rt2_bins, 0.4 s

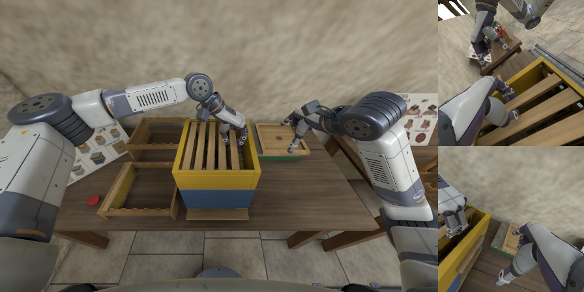R 498 -228 358, 16 25 -95, 99 -6 15, 71, tips 15 -12 123, 15 103 124, 6 43 74, -10 40 66, -22 39 60. L 506 -51 320, -1 -2 -100, -1 100 -2, 24, tips 14 -29 124, 24 -68 126, 6 -67 125, -10 -43 56, -22 -41 51. Base. Head 0 46. Camera 131 -1 684, 70 0 -72, 0 -100 0

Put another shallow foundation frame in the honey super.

0 128 128 128 128 128 128 67 128 128 128 128 128 128 128 128 128 128 128 128 128 128 128 127 137 160 128 128 128 175 128 128 128 128 126 128 128 128 128 128 129 129 128 128 129 128 128 128 128 128
